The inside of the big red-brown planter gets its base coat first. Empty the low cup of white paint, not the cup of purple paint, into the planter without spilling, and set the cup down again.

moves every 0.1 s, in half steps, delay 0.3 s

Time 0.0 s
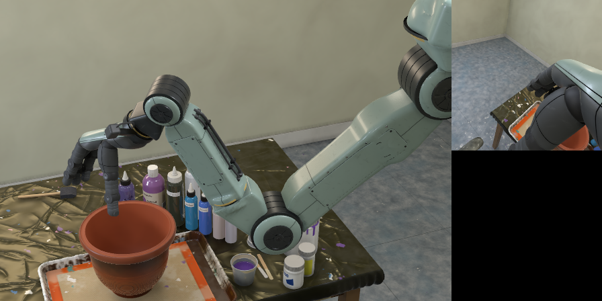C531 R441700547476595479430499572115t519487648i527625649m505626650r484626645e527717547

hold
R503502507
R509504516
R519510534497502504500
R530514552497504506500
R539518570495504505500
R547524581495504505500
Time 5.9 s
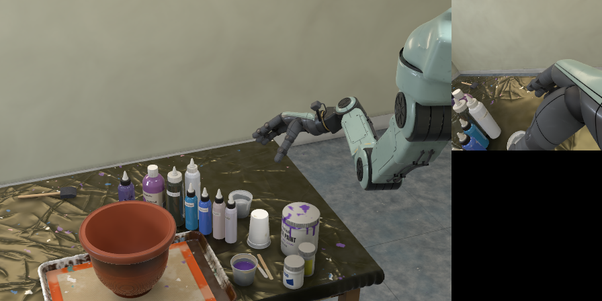C531 R534778721429564470461500592115t519487648i527625649m505626650r484626645e595736626

R500540500e500538502
R500538500e500538500
R500536500e500538500
R500536500e500538500
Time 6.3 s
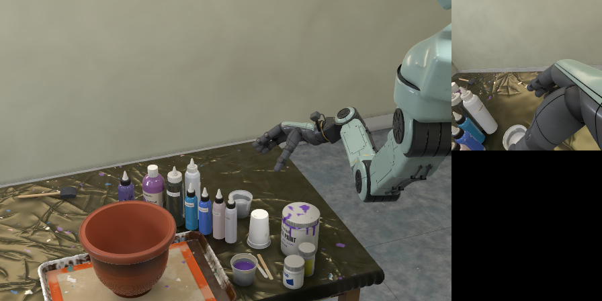C531 R534786721429564470460500592115t519487648i527625649m505626650r484626645e595744626

R500538500e500540500
R500538500e500542500
R500540500e500542500
R500538498e500542500
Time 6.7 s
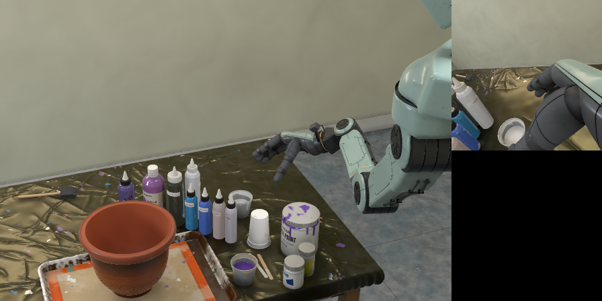C531 R534795721429564470461500592115t519487648i527625649m505626650r484626645e595753626

R500528498e500540500
R500516500e500526500
hold
hold
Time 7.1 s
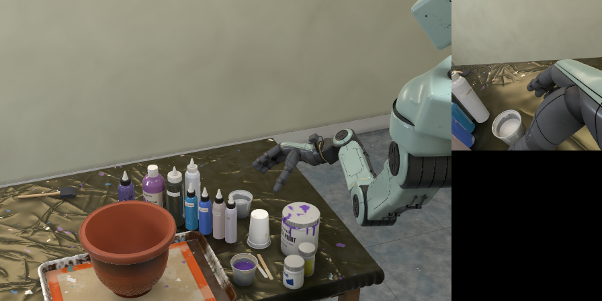C531 R534803721429564470460500592115t519487648i527625649m505626650r484626645e595762626

hold
hold
R492506501t500501500i500499500m500499500r500499500
R484512501t500504501i500496501m500495500r500496500
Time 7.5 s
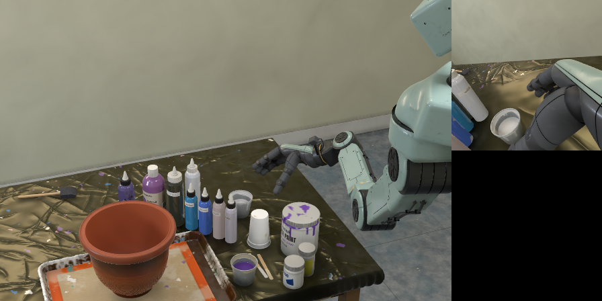C531 R534804721429564470461500592115t519487648i527625649m505626650r484626645e595765626

R473524502t500507501i500493501m500492500r500492500
R463534502t500509501i500491500m500490500r500490500
R456542498t500507500i500490500m500490500r500490500
R450548496500500498500t500504500i500497500m500495500r500495500
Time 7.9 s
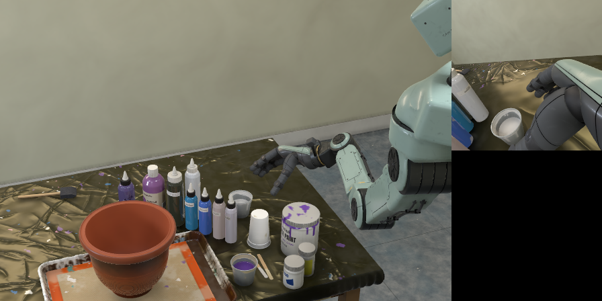C531 R532806721429564470460500592113t520490648i527622650m505622650r484623645e594765626

R455546492t500504500i500497500m500496500r500496500
R461538489m500499500
R471532489t500509501i500494500m500498500
R479522492500500500500t500502500i500499500
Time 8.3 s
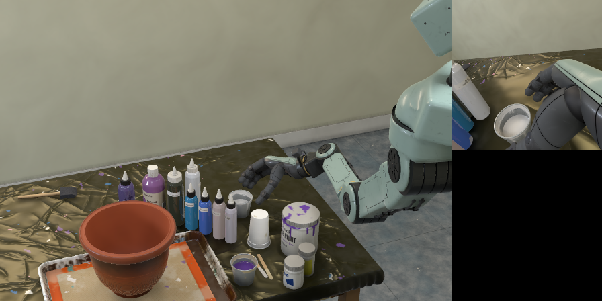C531 R522816721430564469460500592095t520498649i527613650m505612650r484613645e590762629

R487514494t500504500i500498500m500498500
R492508497t500497499i500502500m500499500
hold
Rm500501500
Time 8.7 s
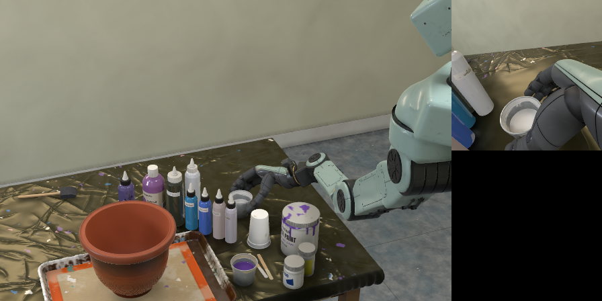C531 R516822719430564469460500592086t520504649i527609650m505610650r484611645e586760630

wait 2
Rt500505500i500497500m500496500r500497500
Rt500508500i500494500m500492500r500493500
Rt500511500i500491500m500490500r500490500
Rt500511500i500490500m500489500r500489500
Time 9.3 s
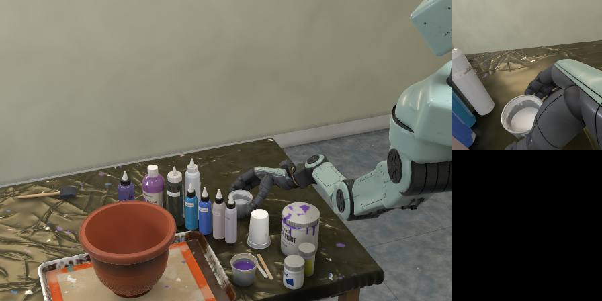C531 R515823718430564469460500592089t520502648i527610650m505610650r484611645e586760630

Rt500511500i500489500m500489500r500489500
Rt500511500i500489500m500489500r500489500
Rt500497500i500494500m500494500r500490500
Rt500503500i500499500m500500499r500498500
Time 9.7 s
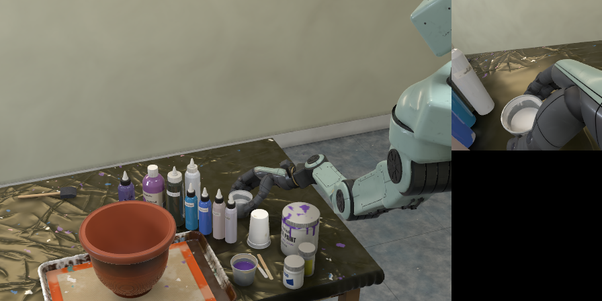C531 R515823718430564469460500592068t520513648i527601650m505600650r484600645e586760630

Rt500510499i500499499m500501499r500501500
Rt500515498i500497499m500500499
Rt500512499
Rt501512499i500491499m500493499r500498500
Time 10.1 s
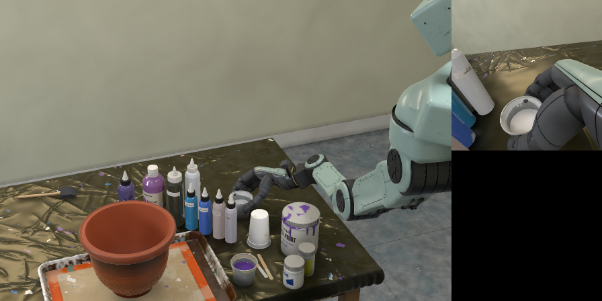C531 R515823718430564469460500592060t520514649i527594650m505592650r484589645e586760630

Ri500490499r500497500
hold
hold
R500492500
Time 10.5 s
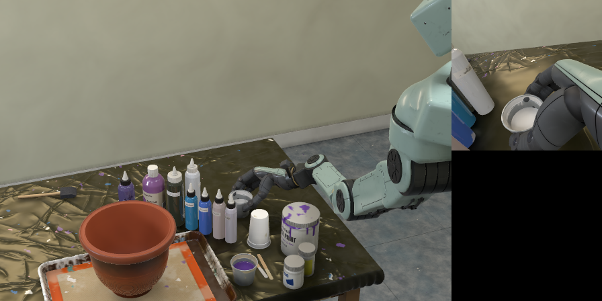C531 R515823718430564469460500592057t520519648i527596650m505595650r484591645e586760630

R500482500
R498464498
R497446495
R495426493500498500500
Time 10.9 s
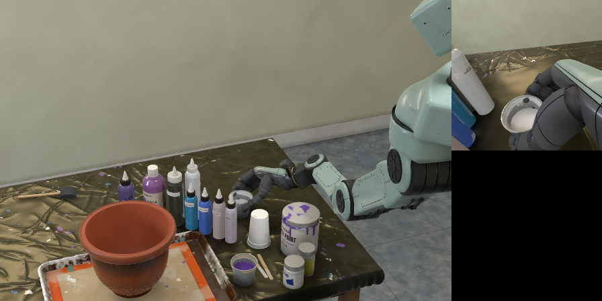C531 R515822718430564469460500592056t520518649i527594650m505593650r484588645e586761630

R491410490
R484404485
R477402478500496502500
R471406469
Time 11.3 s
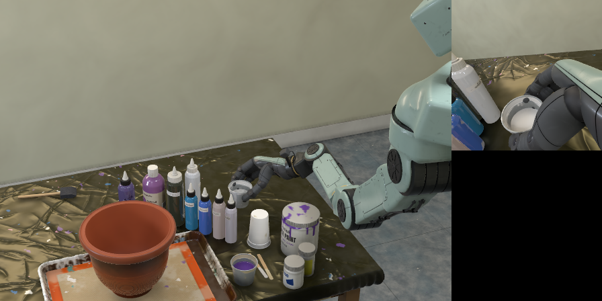C531 R515811718430565469460500592056t520518649i527594650m505593650r484588645e586765625

R466412464500496500500
R457420456500494500500
R450428449
R443438442498496502500
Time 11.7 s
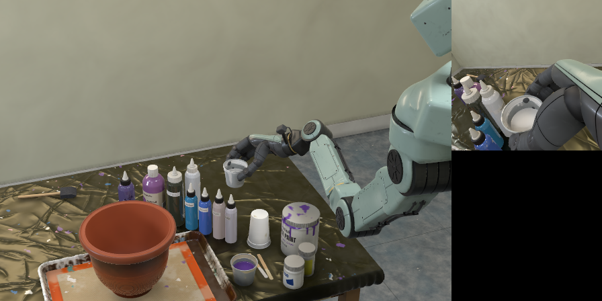C531 R510790713430565469459500591056t520518649i527594650m505593650r484588645e585768622

R440448437
R437458432500496502500
R433466428
R431476427500496500500
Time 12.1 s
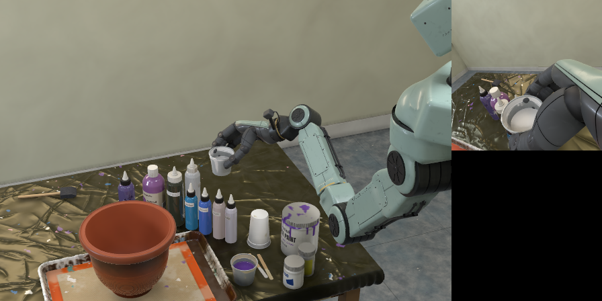C531 R499774702431565467457500590056t520518649i527594650m505593650r484588645e580770618

R431482427
R430488425500496500500
R430492423505496497500
R430496423509496493500
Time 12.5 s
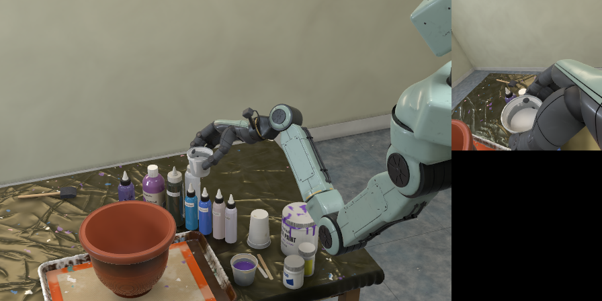C531 R485766686432565466455500589056t520518649i527594650m505593650r484588645e573772612

R428500423514496490500
R426502422520496487500
R428502423525496484500
R437502430525498486500
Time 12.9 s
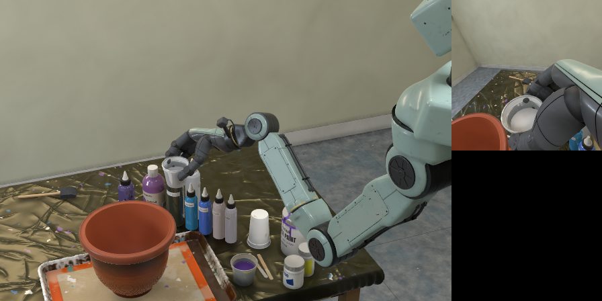C531 R469764670435568466453498588056t520518649i527594650m505593650r484588645e566774604

R447502442520498487500
R464502459514500490500
R478502476509500495500t500514498r500499500
hold
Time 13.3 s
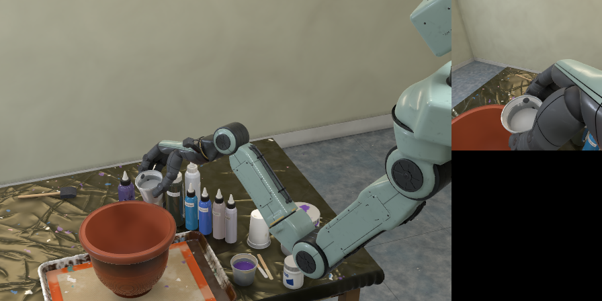C531 R454766654444579478450489586056t520518649i527594650m505593650r484588645e557775595

R498500498
hold
hold
R500500500503500496500
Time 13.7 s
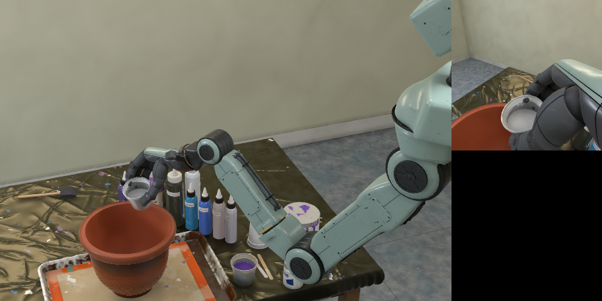C531 R448766648448584484449484585056t519518648i527594650m505593650r484587645e554775591

R498500500507498493500
R496502497514496492500
R496504497518494489500
R496504497523492486500
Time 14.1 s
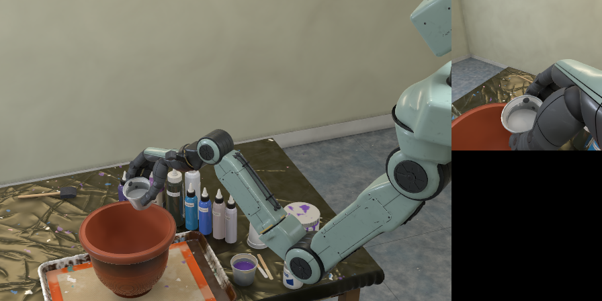C531 R449767648448584484449484585056t519518648i527594650m505593650r484587645e554775591

R494502497527492484500
R495504495527492486500
R493504493525492486500
R495504495525492486500
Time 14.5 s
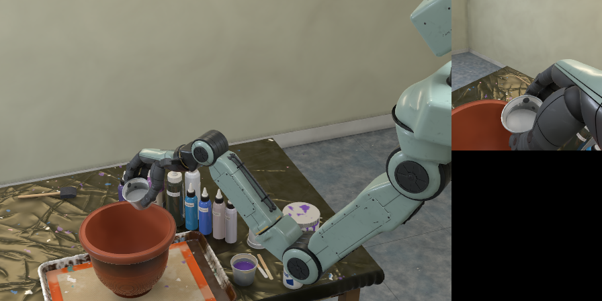C531 R448768648456590494444478580056t519518648i527594650m505593650r484587645e552774590

R493502495527492486500
R493502493526492488500
R493502491524492488500
R495504491524492488500
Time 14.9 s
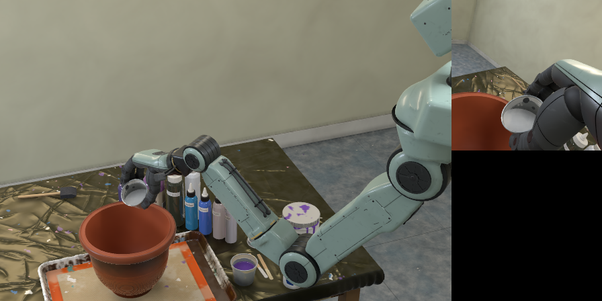C531 R447769648466594510436470571056t519518648i527594650m505593650r484587645e550774587

R495504491526492490500
R495504491526492490500
R493502491526492490500
R494502489526492490500
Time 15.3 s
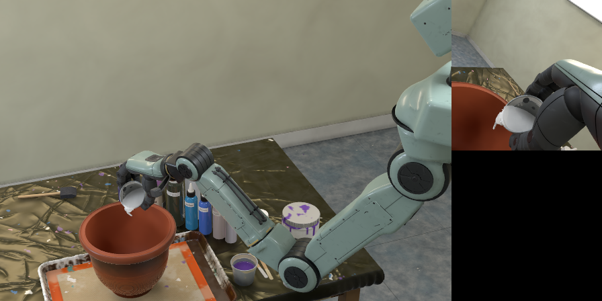C531 R446769647474593526429463560056t519518648i527594650m505593650r484587645e549775584

R496502489526492490500
R496502489526494490500
R496502489528494491500
R496504487528492493500
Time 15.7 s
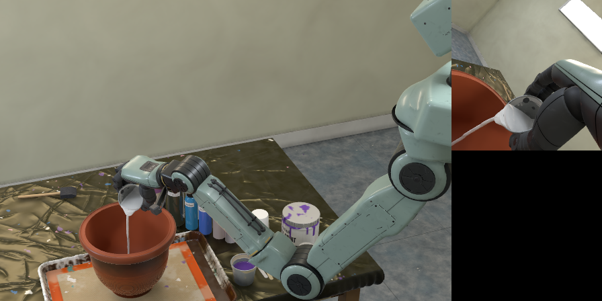C531 R445770645479588543422458547056t519518648i527594650m505593650r484587645e550776580

R496504487526492492500
R496504487526492492500
R496504489528492493500
R496504489527492495500
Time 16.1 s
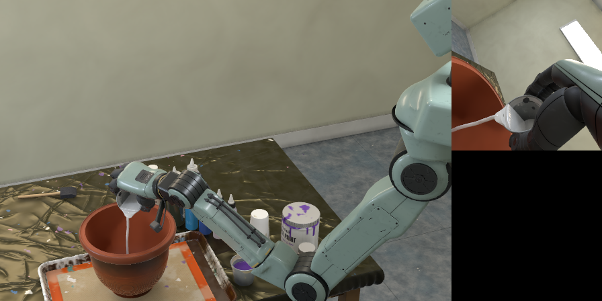C531 R444770644482578560417455534056t519518648i527594650m505593650r484587645e552778576

R498504487525492494500
R500506490523492494500
R498504489525494496500
R498504489525494496500
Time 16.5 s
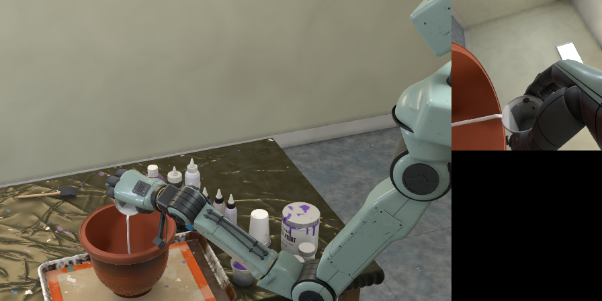C531 R443770642482565574413455519056t519518648i527594650m505593650r484587645e555781572

R498504489523494496500
R499502492519494495500
R501504492517494497500
R501502496513496498500
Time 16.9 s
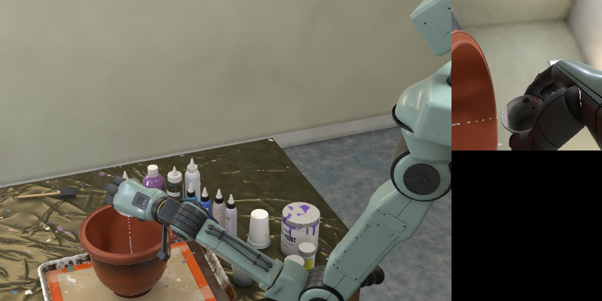C531 R443771640481551584410456506056t519518648i527594650m505593650r484587645e559783570

R498500498506498499500
R498500498
hold
hold
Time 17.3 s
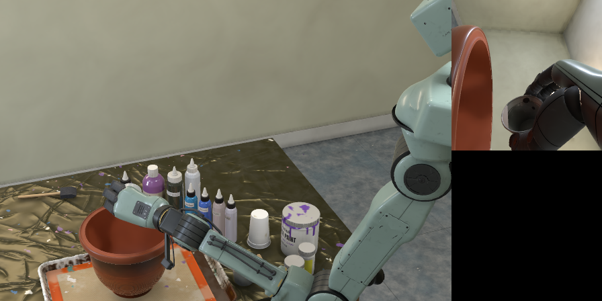C531 R443771638479541589409458497056t519518648i527594650m505593650r484587645e562784568

hold
hold
hold
R500498502498502502500
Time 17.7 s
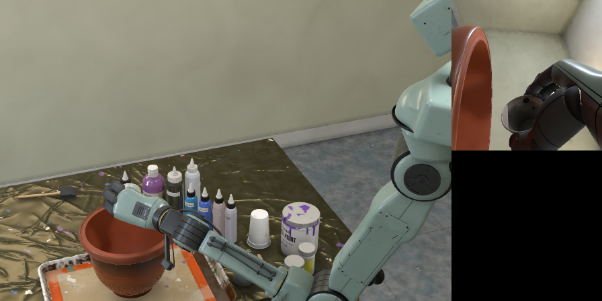C531 R442771638478540589409458497056t519518648i527594650m505593650r484587645e562784568

R501498504492502501500
R501498506486504502500
R502496511479506505500
R502494513471508505500
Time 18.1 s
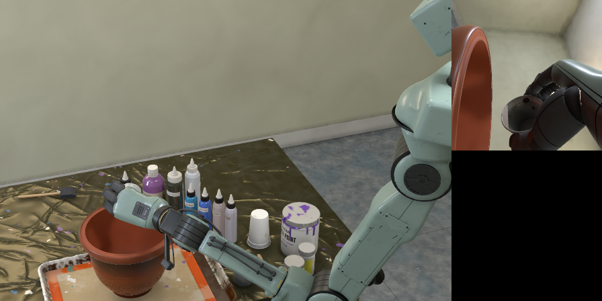C531 R442771638479540589409458498056t519518648i527594650m505593650r484587645e562784568

R502494514466510506500
R503494517466510508500
R504496515466510508500
R504494515466510508500
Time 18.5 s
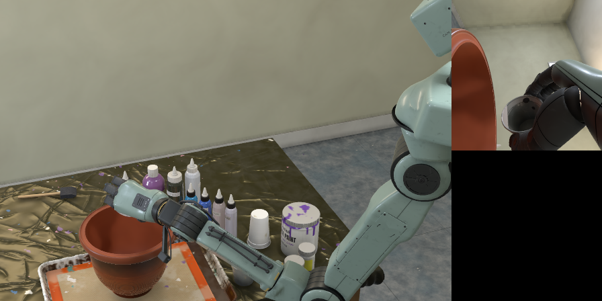C531 R443771640481554582411456508056t519518648i527594650m505593650r484587645e559783570

R506494515466510508500
R506494515466510510500
R506494515466510510500
R506494513468508511500
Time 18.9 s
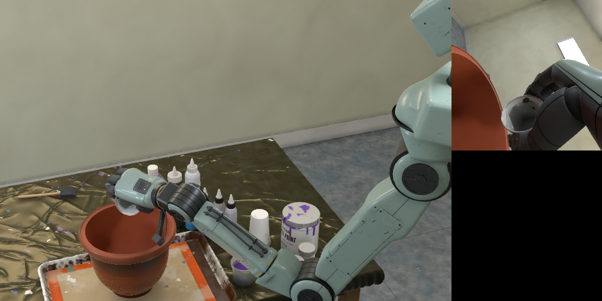C531 R444770643483572567415455527056t519518648i527594650m505593650r484587645e554780574

R509494516468508511500
R517488521467508513500
R525480531467508513500
R539474545468506511500
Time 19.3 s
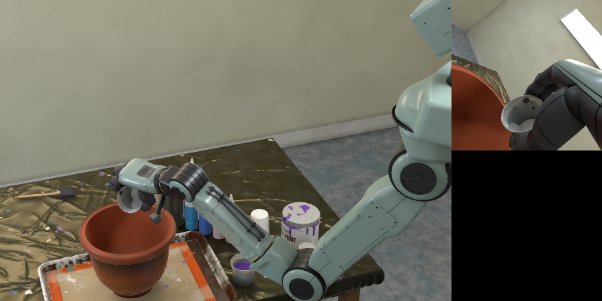C531 R445770645480586548421457544056t519518648i527594650m505593650r484587645e550777579

R551468557469506513500
R563470568471506513500
R570478575471506513500
R574486580471506513500
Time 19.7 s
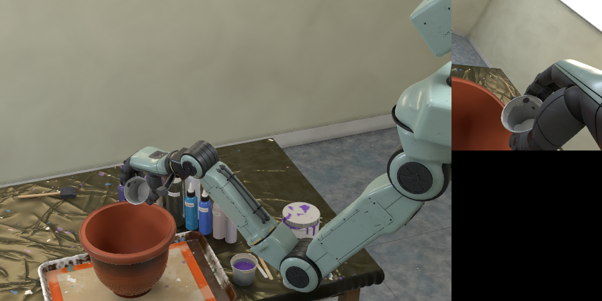C531 R450766651474593526428463559056t519518648i527594650m505593650r484587645e550774586

R573496582471506513500
R575506582471508513500
R576512580471508513500
R574516578471508513500
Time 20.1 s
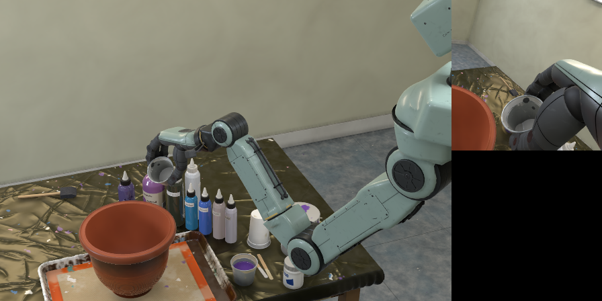C531 R465761666464593507434470569056t519518648i527594650m505593650r484587645e556773599

R574520578473508516500
R574526578473508516500
R574530578473508516500
R570536575473508516500
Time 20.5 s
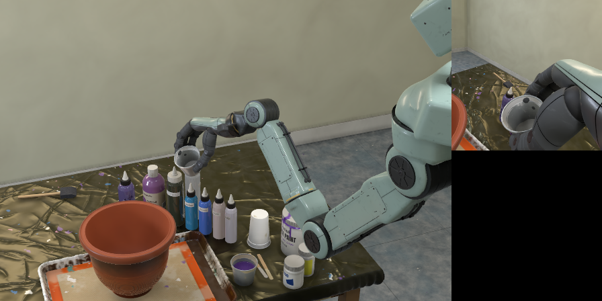C531 R481763683455588489441480578056t519518648i527594650m505593650r484587645e566771610

R569544573475508516500
R564556566477508516500
R557566558479508515500
R548578549484508509500
